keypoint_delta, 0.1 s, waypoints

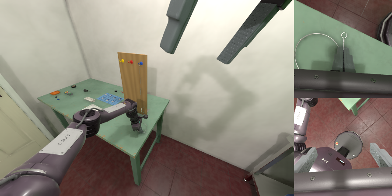R 80 17 151, -28 95 15, 89 20 40, 110. L -45 661 518, 30 95 -4, -14 1 -99, 1. Camera 676, 0 54 84, 100 0 0

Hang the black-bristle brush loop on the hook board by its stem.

R499500500 L499503499501499503500499494
